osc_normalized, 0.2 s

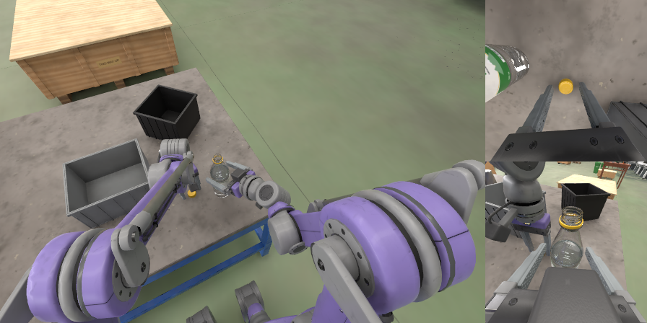R 430 -155 130, 84 30 -46, 33 -94 0, 80. L 470 -50 20, 0 0 -100, -19 98 0, 52. Camera 26 -33 776, 52 -26 -81, -46 -89 0

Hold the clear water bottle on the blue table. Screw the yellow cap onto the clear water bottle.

[0.043, 0.013, -0.022, 0.000, 0.000, 0.000, -1.00, 0.001, 0.000, -0.034, 0.000, 0.000, 0.000, -0.30]
